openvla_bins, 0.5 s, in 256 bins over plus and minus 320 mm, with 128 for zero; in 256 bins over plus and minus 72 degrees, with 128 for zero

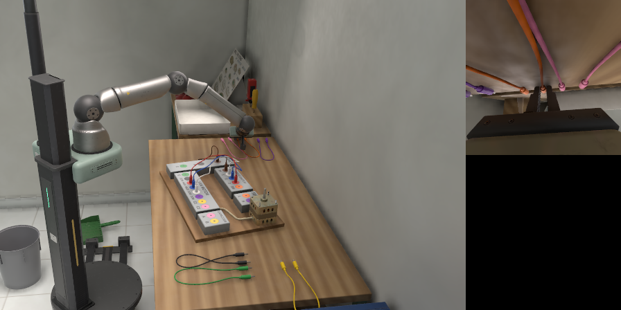R 24 -86 2335, -17 24 96, -98 3 -18, 12. Base. Camera 1805, 5 -90 -43

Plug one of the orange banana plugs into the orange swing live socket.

129 116 122 128 128 128 1 128 128 128
